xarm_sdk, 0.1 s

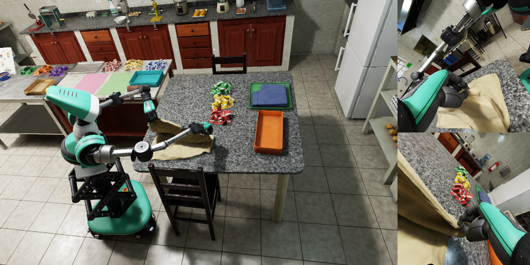R 764 -269 901, 22 3 -97, 70 69 18, 0, tips 12 49 120, 25 54 125, 3 60 126, -13 51 122, -28 53 109. L 477 -12 987, 3 -22 -98, 30 93 -20, 0, tips 18 -50 121, 25 -59 126, 4 -55 125, -13 -52 122, -27 -54 109. Base. Camera 273 -1462 2109, 26 69 -68, 88 -45 -13
right.set_servo_cartesian([764.3, -269.1, 901.4, 169.5, 7.8, 133.1])
right.set_gripper_position(0)
right.move_thumb(11.9, 48.9, 120.3)
right.move_index(24.9, 54.3, 124.8)
right.move_middle(3.4, 60.0, 126.1)
right.move_ring(-12.8, 51.1, 121.7)
right.move_little(-28.0, 53.2, 109.1)
left.set_servo_cartesian([476.8, -12.0, 987.4, -168.4, 5.4, 163.0])
left.set_gripper_position(0)
left.move_thumb(17.7, -49.8, 120.9)
left.move_index(24.9, -58.9, 126.4)
left.move_middle(3.9, -54.8, 124.7)
left.move_ring(-12.9, -51.5, 122.1)
left.move_little(-26.8, -54.1, 109.4)
base.move(0.0, 0.0, 0.0)

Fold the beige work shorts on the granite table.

right.set_servo_cartesian([760.7, -275.0, 896.8, 170.6, 8.0, 133.3])
right.move_thumb(19.2, 73.7, 105.1)
right.move_index(19.3, 35.8, 115.7)
right.move_middle(5.0, 47.2, 119.7)
right.move_ring(-12.7, 50.9, 121.1)
left.set_servo_cartesian([466.3, -25.9, 978.0, -168.0, 5.6, 163.4])
left.move_thumb(20.0, -75.7, 105.2)
left.move_index(19.2, -35.1, 116.0)
left.move_middle(4.6, -46.5, 120.3)
left.move_ring(-12.8, -51.0, 121.9)
left.move_little(-27.0, -53.2, 109.2)
